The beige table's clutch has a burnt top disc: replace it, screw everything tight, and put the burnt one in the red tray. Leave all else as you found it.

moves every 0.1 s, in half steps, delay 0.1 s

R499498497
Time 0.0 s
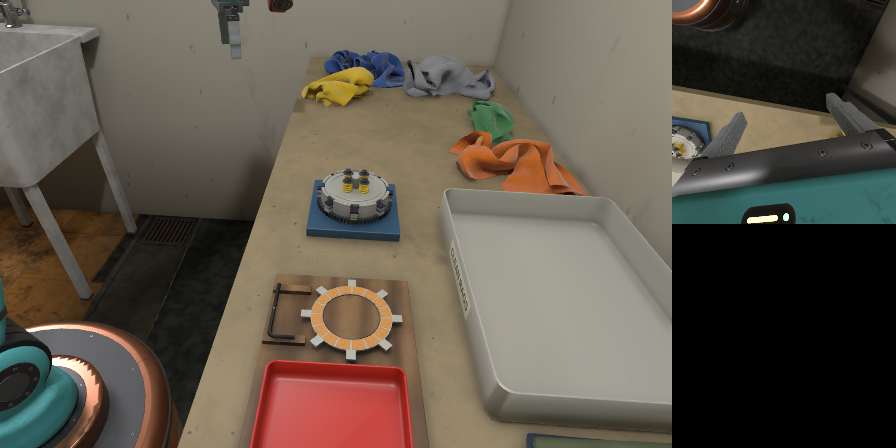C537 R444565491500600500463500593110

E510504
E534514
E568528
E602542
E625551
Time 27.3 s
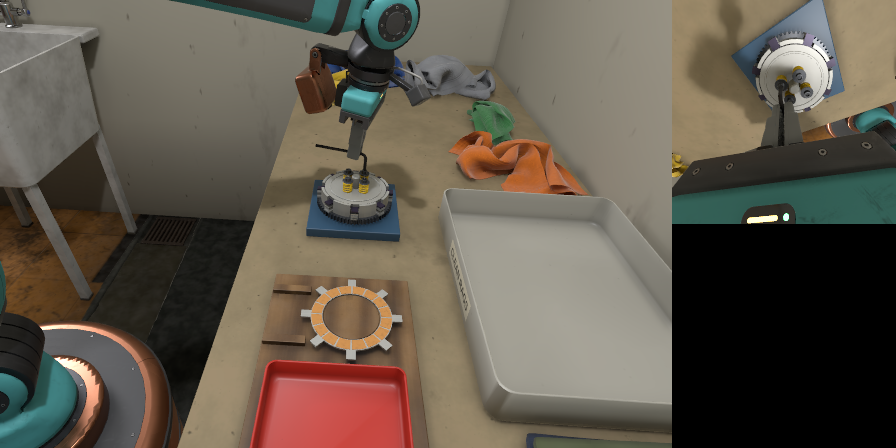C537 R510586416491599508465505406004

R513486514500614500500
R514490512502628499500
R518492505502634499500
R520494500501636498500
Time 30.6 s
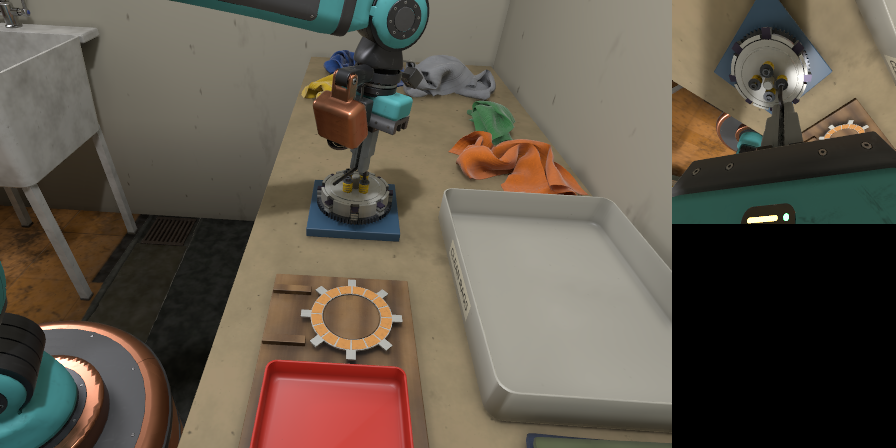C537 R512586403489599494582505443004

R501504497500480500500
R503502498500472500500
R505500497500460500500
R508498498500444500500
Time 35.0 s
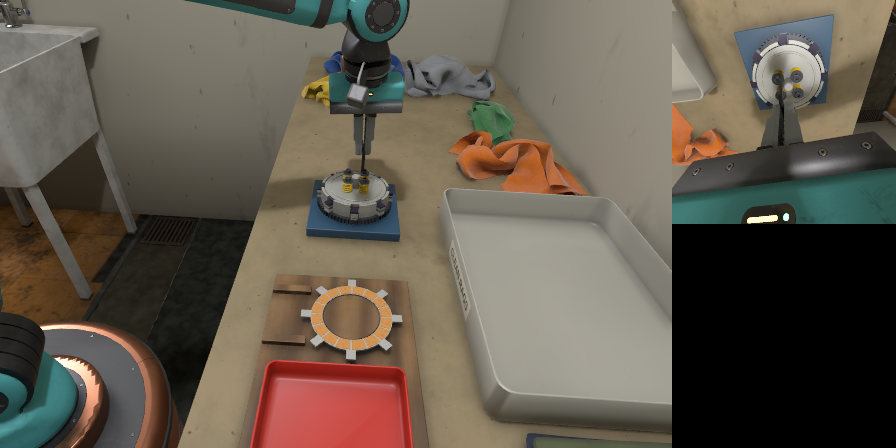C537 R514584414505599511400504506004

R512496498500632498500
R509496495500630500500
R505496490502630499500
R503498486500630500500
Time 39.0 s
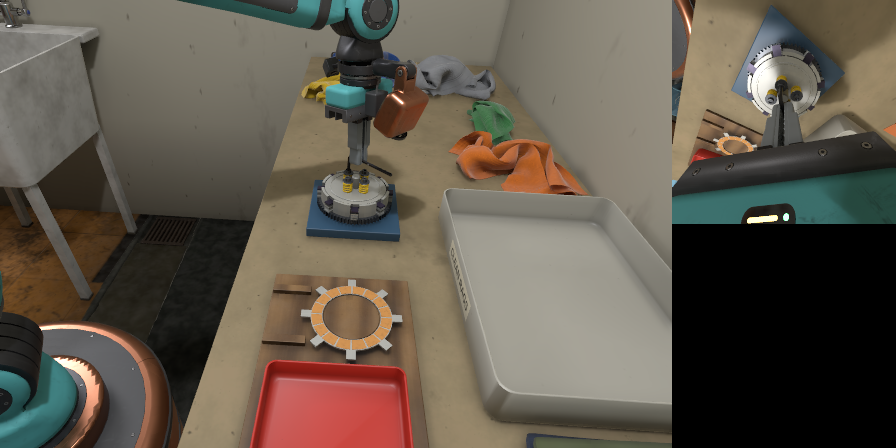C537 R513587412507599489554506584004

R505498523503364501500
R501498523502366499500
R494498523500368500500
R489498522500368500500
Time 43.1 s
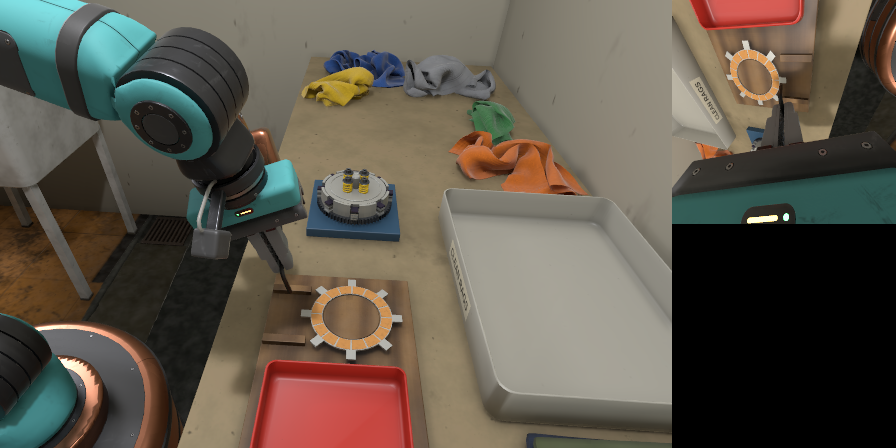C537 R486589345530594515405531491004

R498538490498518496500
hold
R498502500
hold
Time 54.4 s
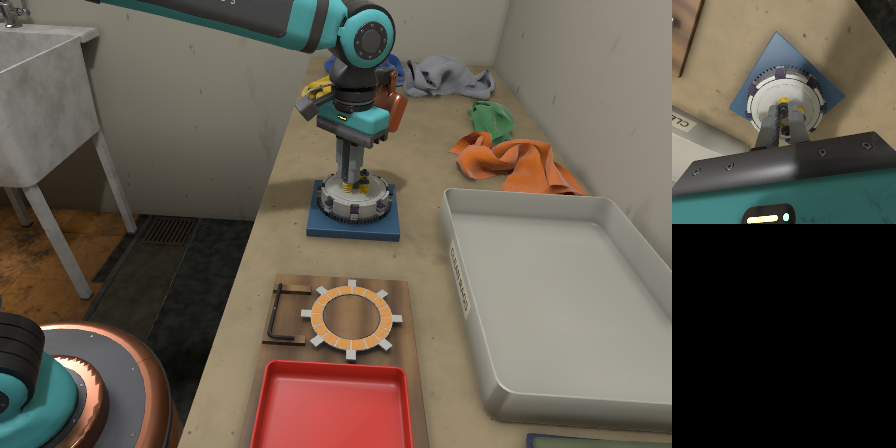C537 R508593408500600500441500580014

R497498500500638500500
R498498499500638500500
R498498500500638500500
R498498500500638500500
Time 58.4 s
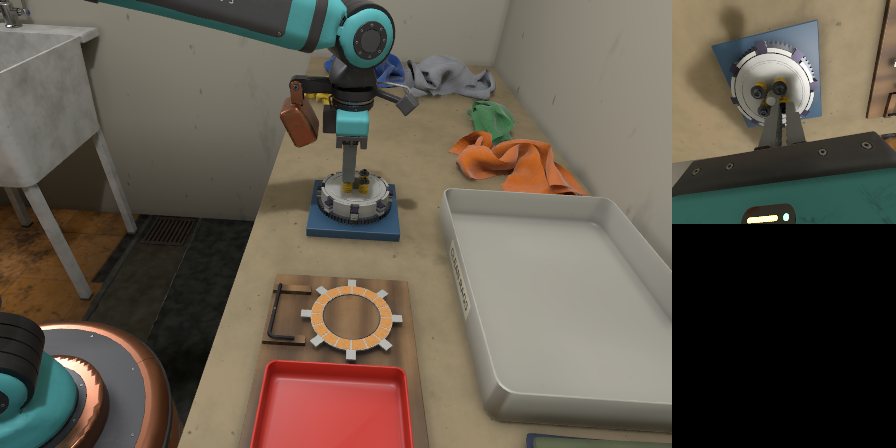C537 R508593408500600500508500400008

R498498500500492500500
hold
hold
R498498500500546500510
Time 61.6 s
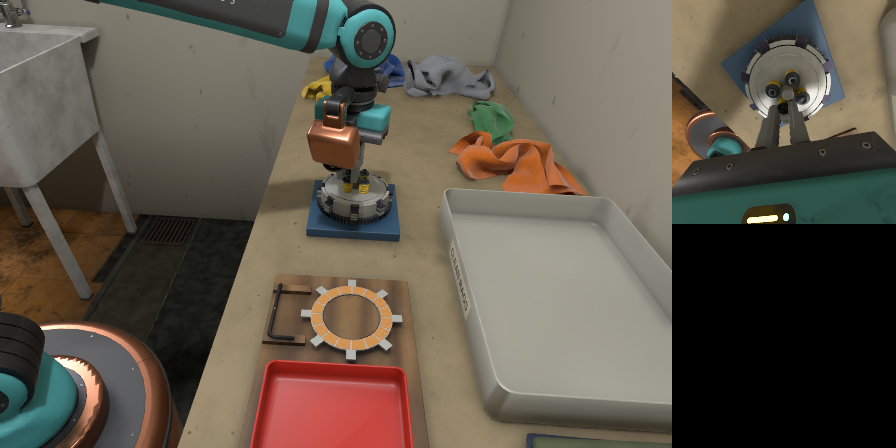C537 R508593408500600500596500472012

R500498500500374500500
R498498500500364500500
R498498500500362500500
R498498499501362498500
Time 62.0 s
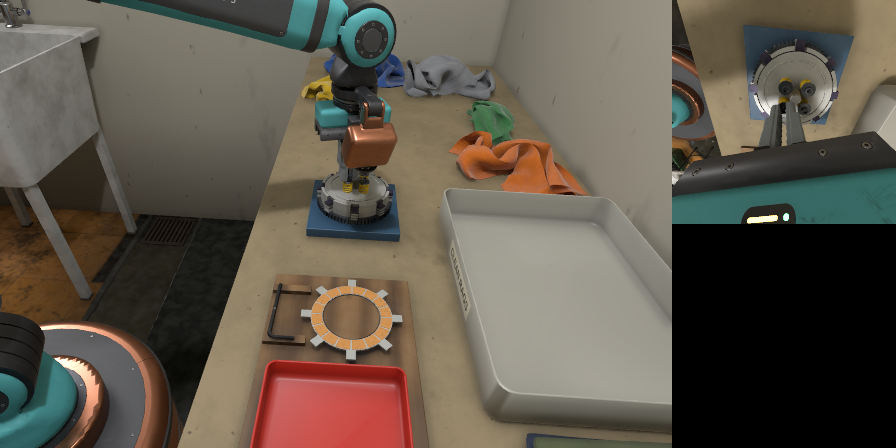C537 R508593408499600500593501536008

R498498499501362498500
R498498499501362498500
R499498498500362500500
R498498501500362500500
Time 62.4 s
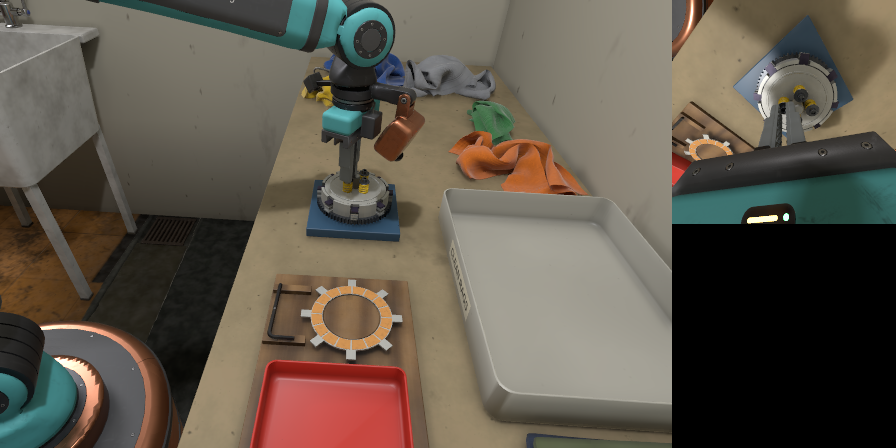C537 R508593408500600500529500596008

R498498501500362500500
R498498500500360500500
R498498500502360500500
R498498499502360501500
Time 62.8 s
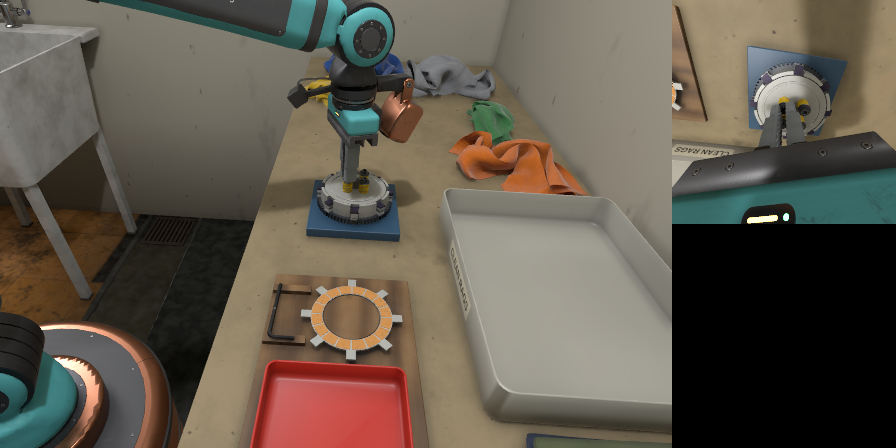C537 R508593408500600499459501591008

R498498499502362501500
R499498499500362500500
R499498498500362500500
R498498501500362500500
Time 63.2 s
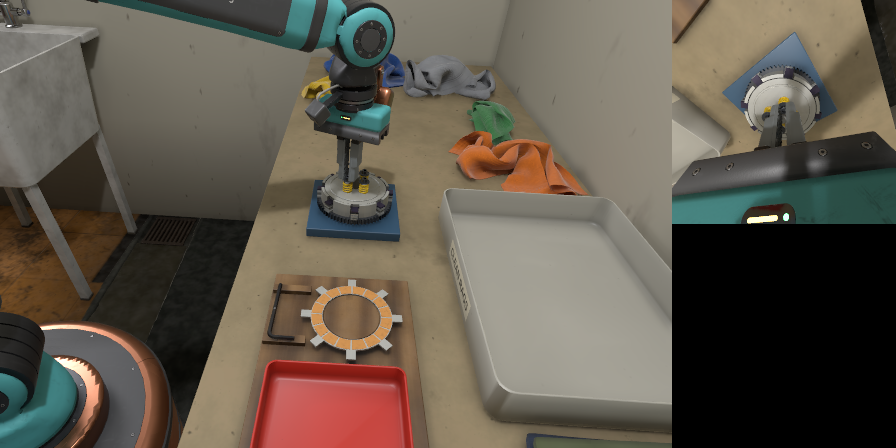C537 R508593408500600500406500533008

R498498500500362500500
R498498500500362500500
R498498500500362500500
R498498499500362500500
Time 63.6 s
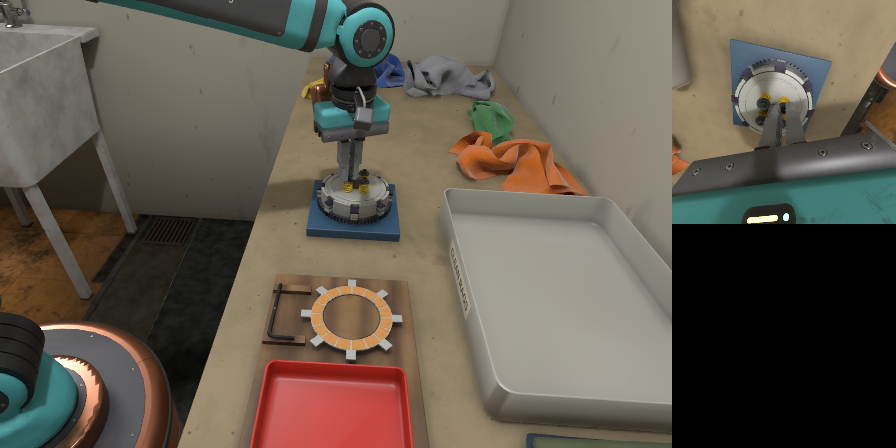C537 R508593408500600500411500454008

R498498499500362500500
R499498499500360500500
R497498499500362500500
R498498501500390500500
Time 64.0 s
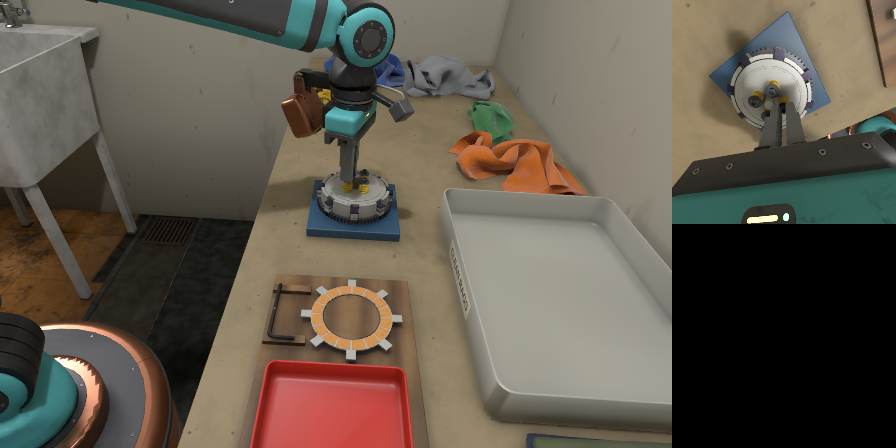C537 R508593408500600500472500404008

R498498500500434500500
hold
hold
R498498500500498500500
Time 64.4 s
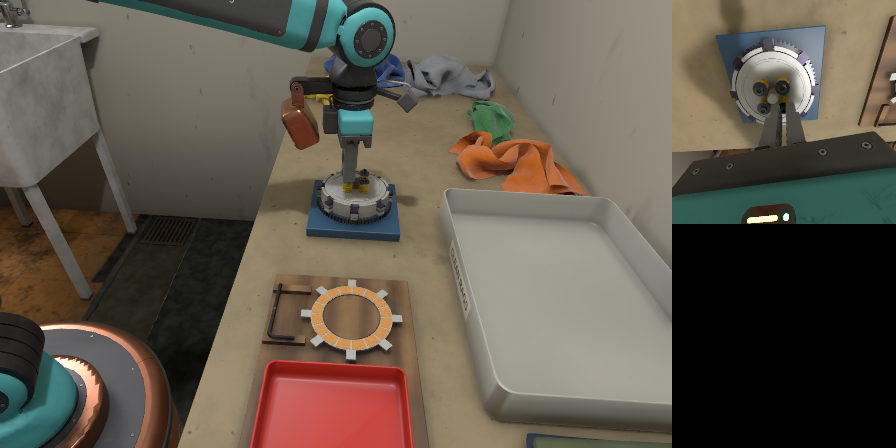C537 R508593408500600500511500401008

hold
hold
R498498500500546500510
R498498500500590500506
R498498500500626500500
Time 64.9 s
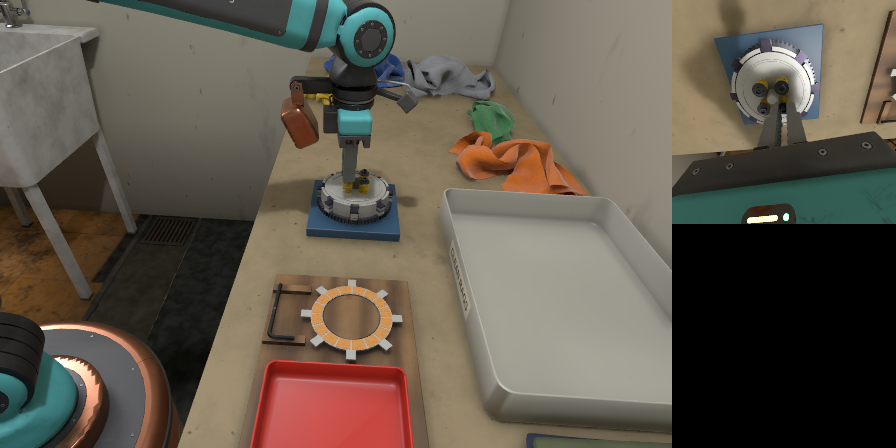C537 R508593408500600500491500400018

R498498500500636500500
R499498498500638500500
R499498498500640500500
R499498498500638500500
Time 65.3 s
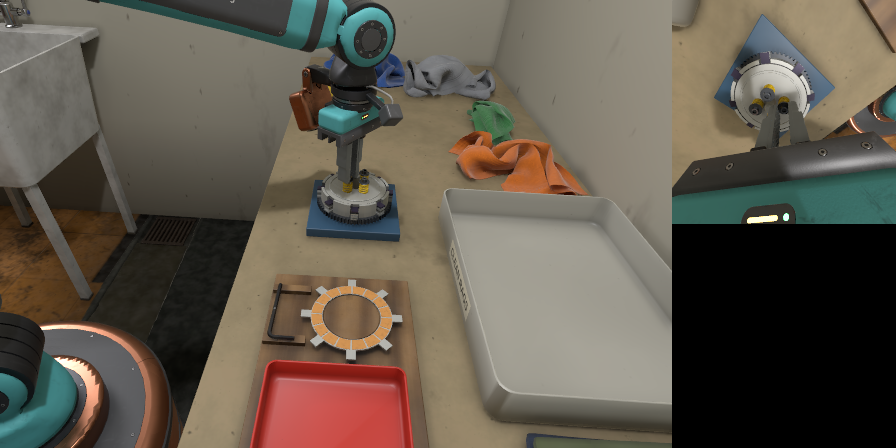C537 R508593408500600500422500437014

R497498500500638500500
R498498499501638498500
R498498499501640498500
R498498500500640498500
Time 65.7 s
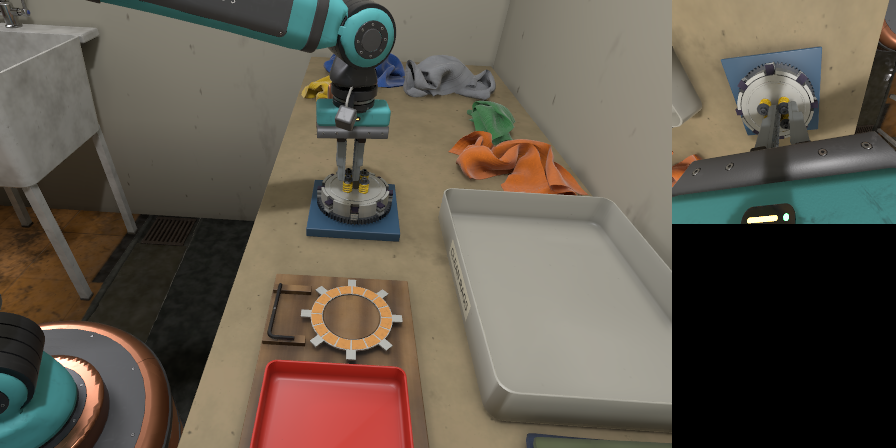C537 R508593408500600500400500503014

R498498500500638500500
R498498501500638500500
R499496498500638500500
R499496499500638500500
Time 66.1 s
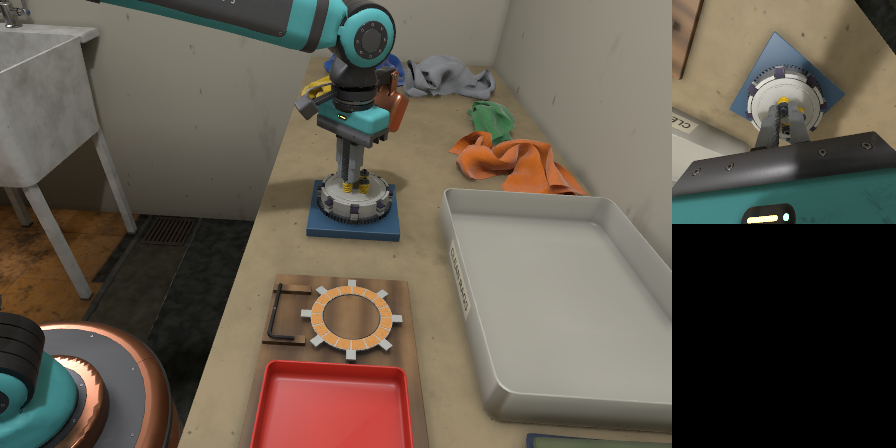C537 R508593408500600500434500575014

R498496499500638500500
R498498499500638500500
R498498500500638500500
R498498500498638500500
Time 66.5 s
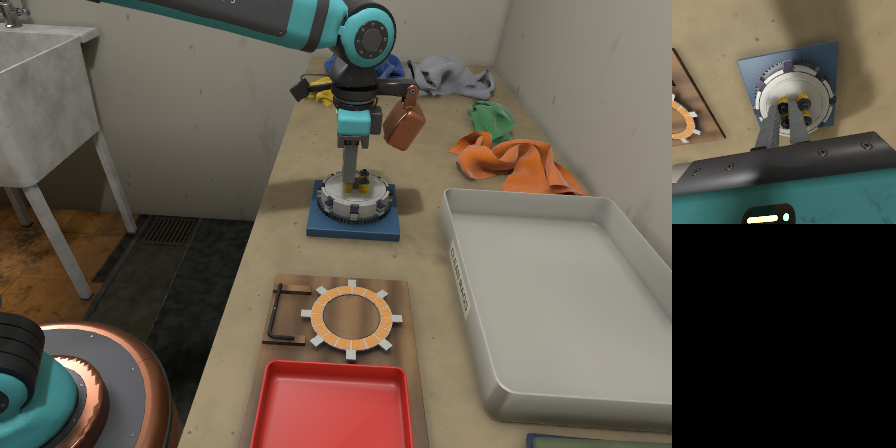C537 R508593408500600500509500600014

R498498500498638500500
R498498501498638501500
R497498499500638500500
R499498499500640500500
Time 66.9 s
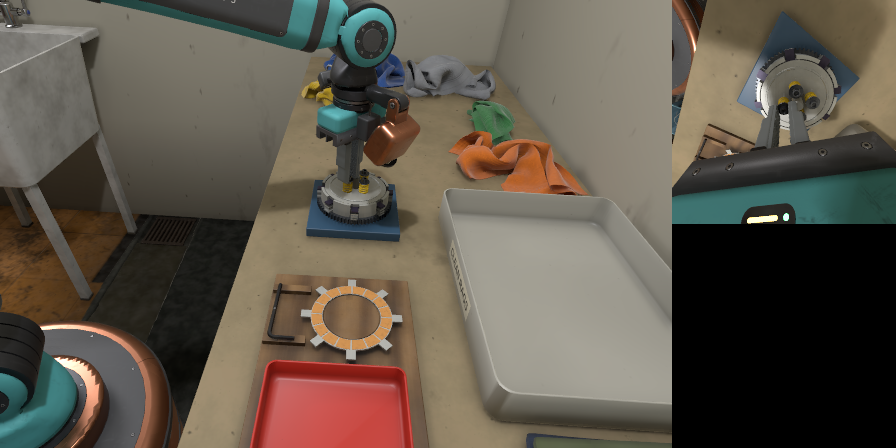C537 R508593408499600500584500554014

R498498499500638500500
R498498499500636500500
R498498500498626500500
R498496500500562500500
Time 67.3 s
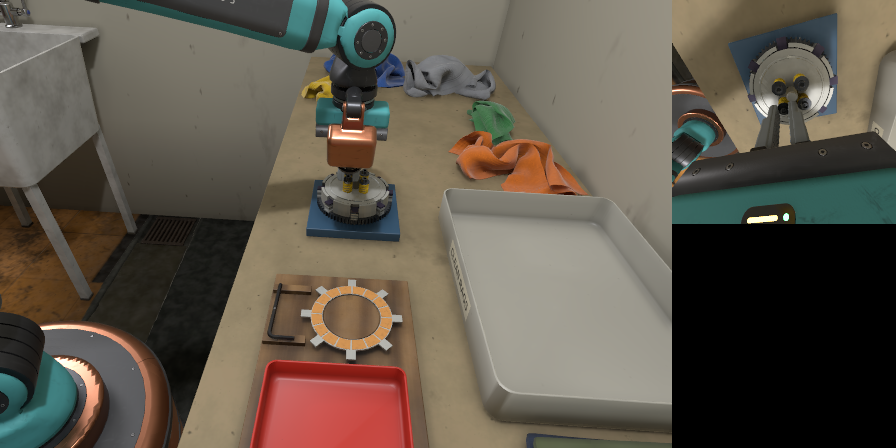C537 R508593408500600500599500486014

R500498500500480500486
R499498498500408500500
R498498499500374500500
R498498498500364500500
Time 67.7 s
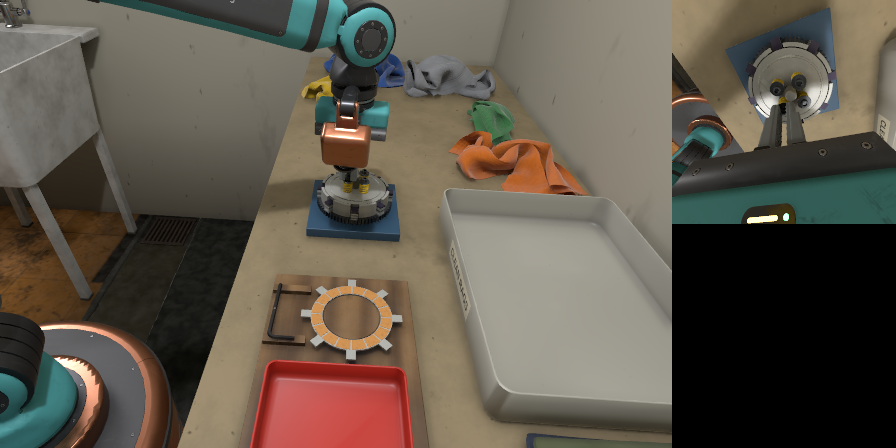C537 R508593408500600500600500506008

R498498500500362500500
R498498499500362500500
R498498499501362498500
R498498499501362498500
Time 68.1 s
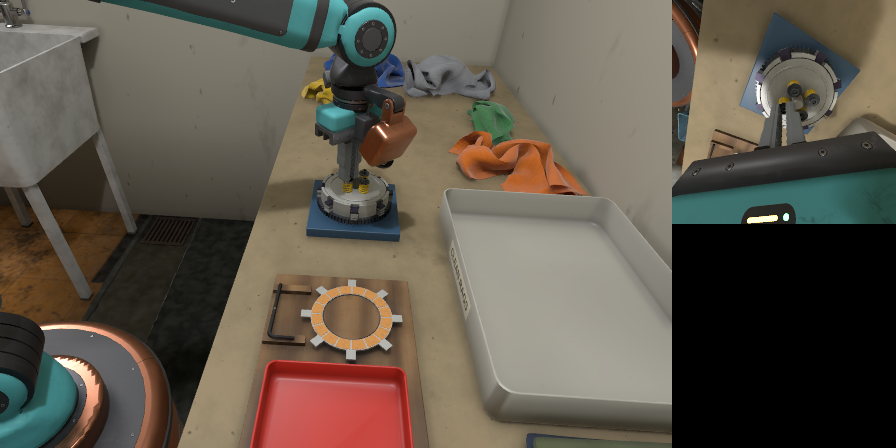C537 R508593408499600500572501570008

R499498498502362499500
R499498498500360500500
R500498500500360500500
R500498500500362500500
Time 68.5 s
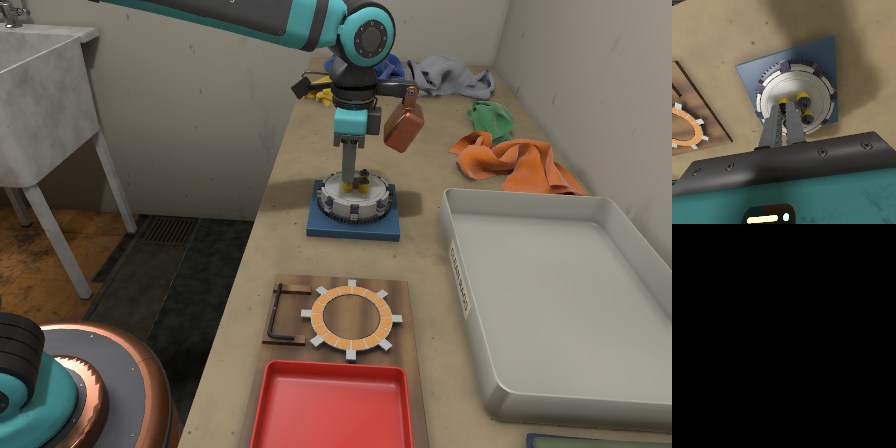C537 R508593408500600500499500600008

R500498500502362500500
R500498500503362499500
R500498500503362499500
R500498500501362499500
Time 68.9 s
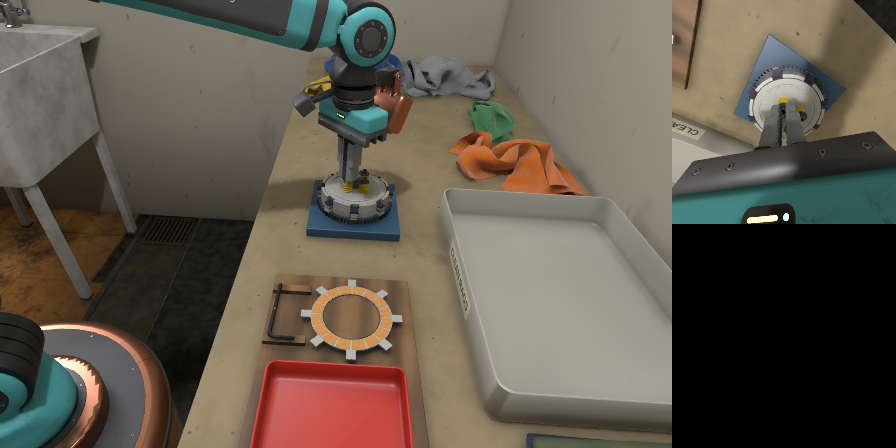C537 R508593408500600500420500560008

R500498500500362500500
R498498501500360500500
R498498500500360500500
R498498500502362500500
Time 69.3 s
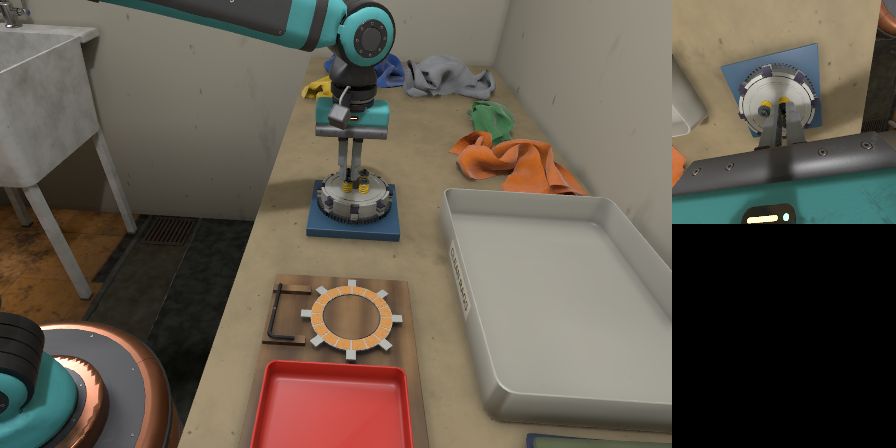C537 R508593408500600500400500493008

R498498500500362500500
R498498499500362500500
R497498501500362500500
R499496499500362500500
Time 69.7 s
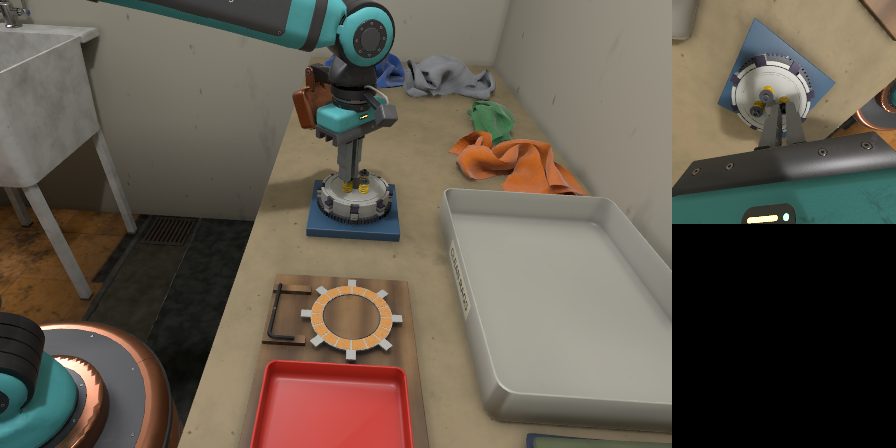C537 R508593408500600500445500417008

R498494501500362500500
R498492501500390500500
R498494500500432500500
hold
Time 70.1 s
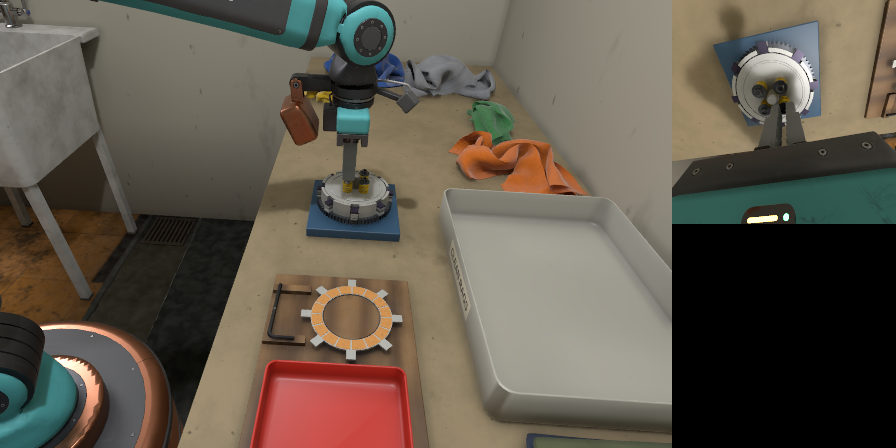C537 R508592408500600500505500400008

hold
hold
R498494498500508500500
R496482498500538500500
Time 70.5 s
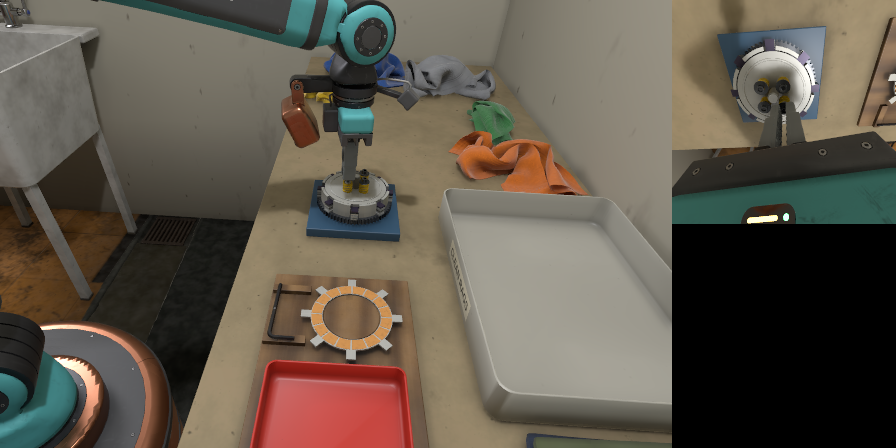C537 R508592408500600500511500401008

R495470493500574500500
R485470487500608500500
R477478479500626500500
R469490472500634500500
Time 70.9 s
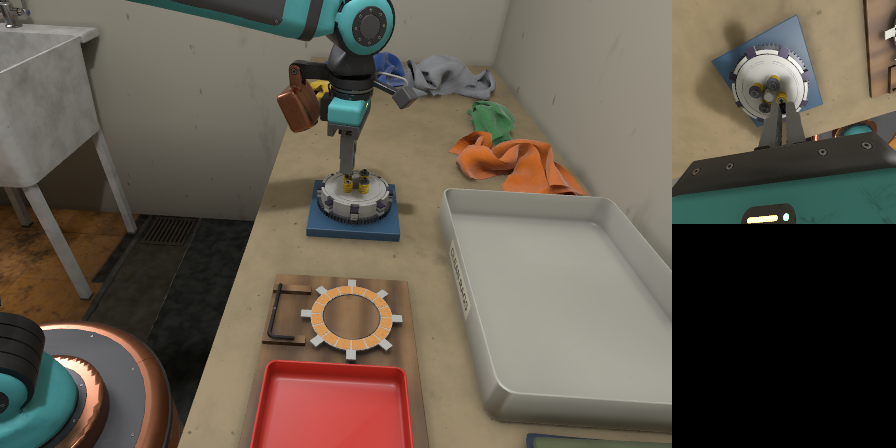C537 R507589407500600500468500405008

R466494469500636500500
R465498468500638500500
R465498470500638500500
R464500471500640500500
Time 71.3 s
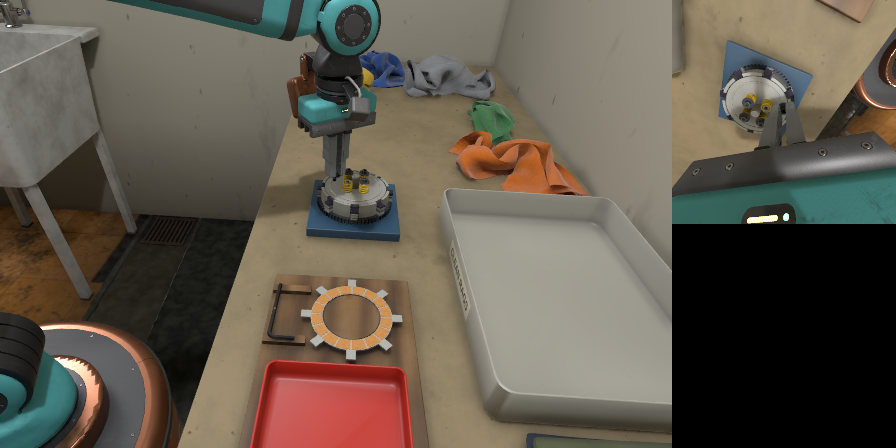C537 R501588402500600500410500457008

R466502471500638500500
R469510473500638500500
R472518476500638500500
R478528481500640500500
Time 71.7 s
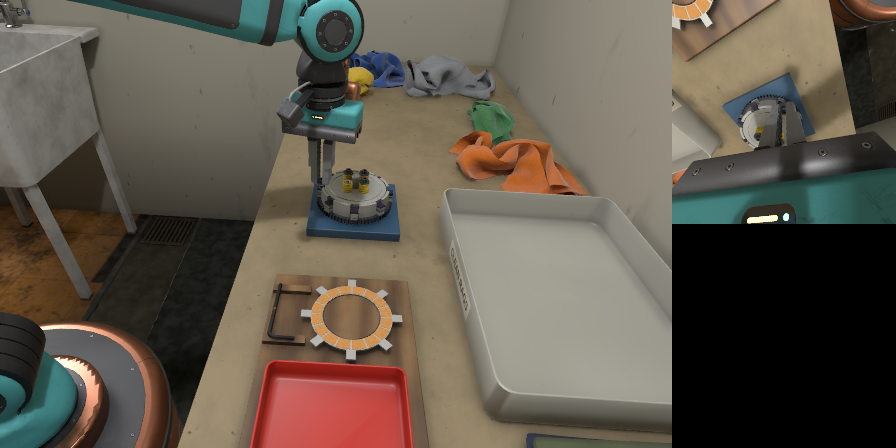C537 R496589397500600500407500536008

R487536487500640500500
R492540493500640500500
R496542499498638499500
R497544501498626499500
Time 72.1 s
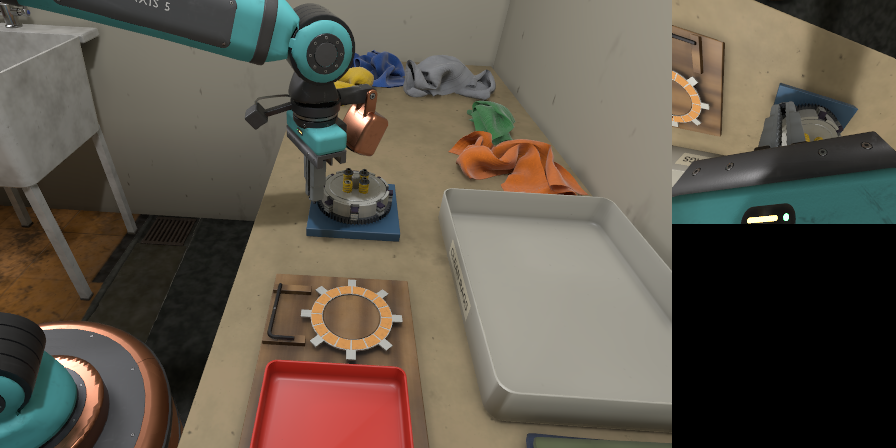C537 R494596395500600500472500596008

R498546501498606499500
R498544500500570500500
R498538500
R498524498
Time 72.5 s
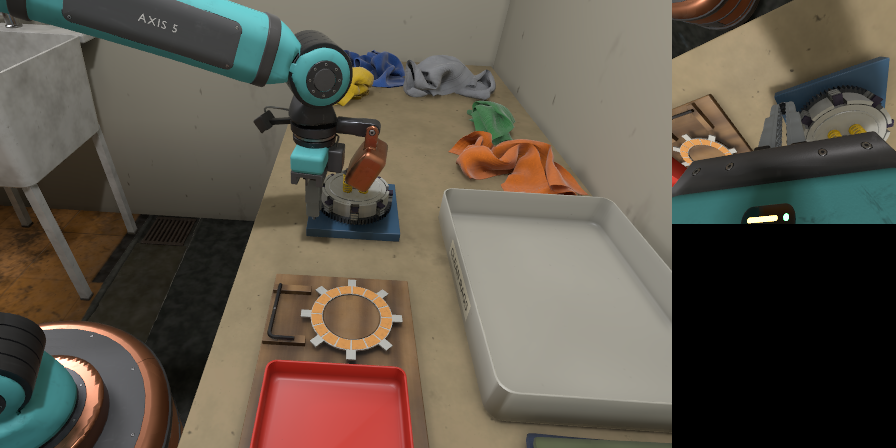C537 R494604395500600500521500598008

R498512498500502500510
R498502498500500500506
R500500500
hold
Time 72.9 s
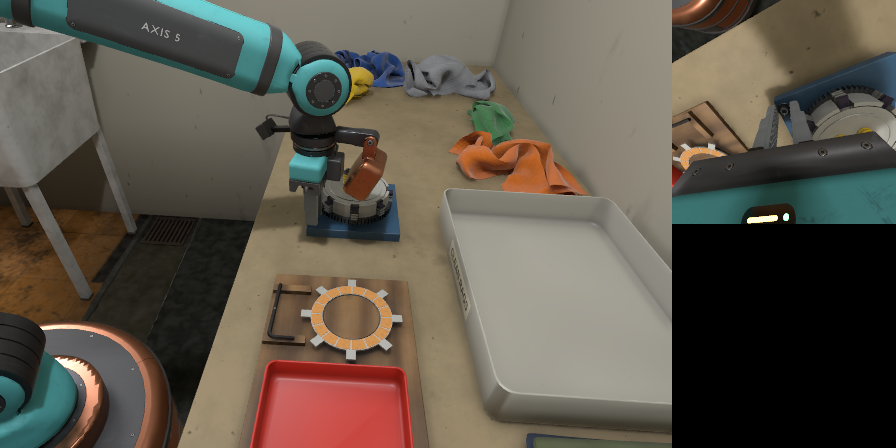C537 R494606395500600500522500598018

hold
hold
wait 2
R498472498500510500500
R498448498500526500500
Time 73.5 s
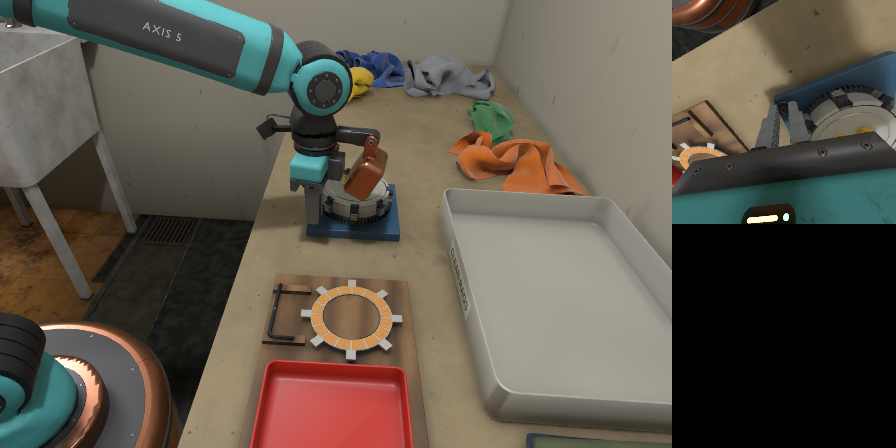C537 R494606395500600500522500598014

R498426500500560500500
R503426503500596500500
R516434515500620500500
R529448527500630500500
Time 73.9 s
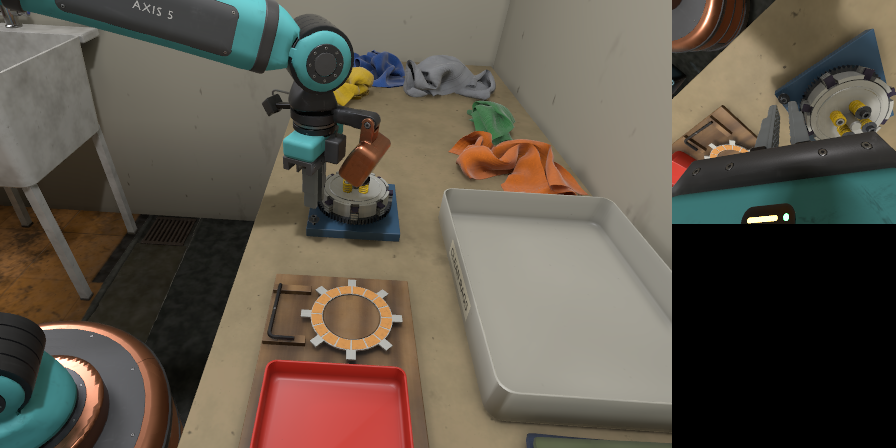C537 R494596395500600500548500588014

R542468541500632500500
R550486546500634500500
R553496549500634500500
R554502550500634500500
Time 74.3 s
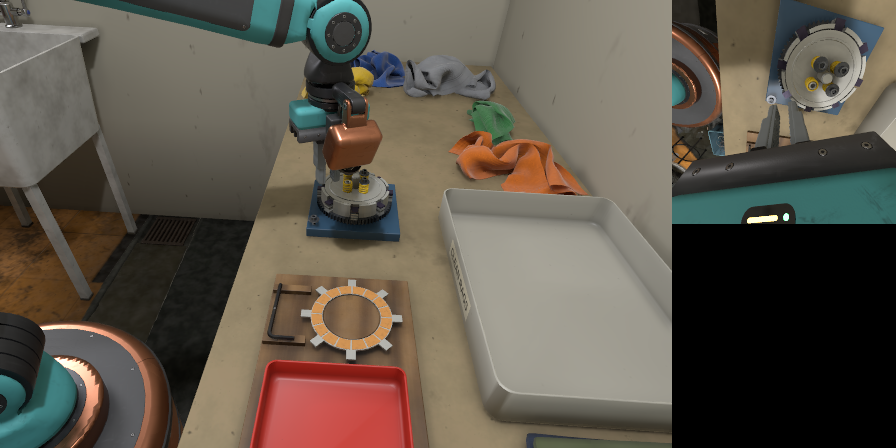C537 R500590401500600500596500529014

R553502551500632500500
R553502549500630500500
R549502546500618500500
R540500538500600500500
